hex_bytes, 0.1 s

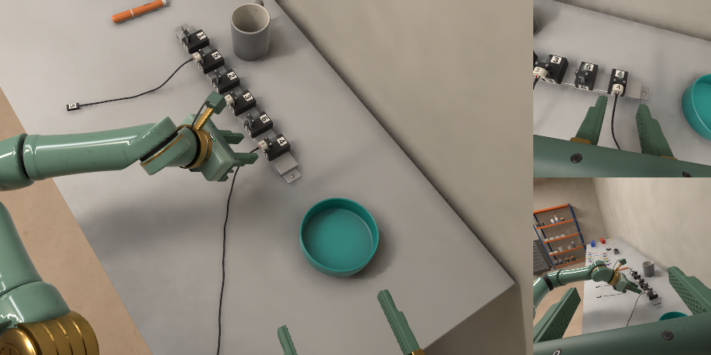R 91 701 174, -34 7 94, 94 -1 34, 110. L -22 983 549, 59 71 38, 54 0 -84, 37. Camera 1088, 2 89 45, 100 -2 0

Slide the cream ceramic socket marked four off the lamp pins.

8008008008008008000007FB7F284F800800800B41
